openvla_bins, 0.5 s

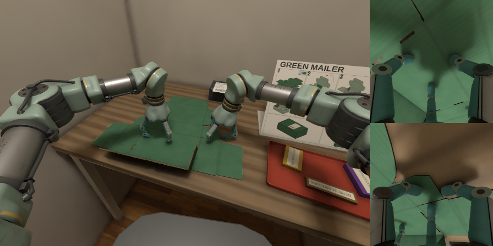R 125 54 645, -20 72 66, 23 69 -69, 42, tips 0 -29 133, 25 14 133, -25 14 133. L -101 43 640, 0 78 62, 33 -59 74, 82, tips 0 49 147, 42 -24 147, -43 -25 146. Base. Head 8 38. Camera 1251, 0 -78 -62

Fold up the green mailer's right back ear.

120 124 128 132 119 139 75 128 128 128 128 128 128 128 128 128 128 128 128 128 128 128 120 128 128 128 128 128 128 128 128 128 128 128 128 128 128
